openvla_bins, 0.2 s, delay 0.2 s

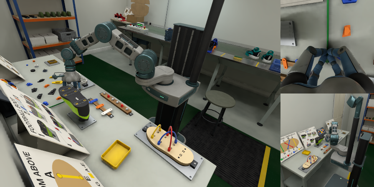R -440 10 966, -3 95 31, -6 -31 95, 8, tips 0 -13 157, 14 0 158, 0 13 157, -14 0 158. Base. Camera 609, 7 -82 -57

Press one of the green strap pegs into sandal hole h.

143 121 140 135 128 133 13 128 128 128 128 128 128 128 128 128 128 128 128 128 128 128
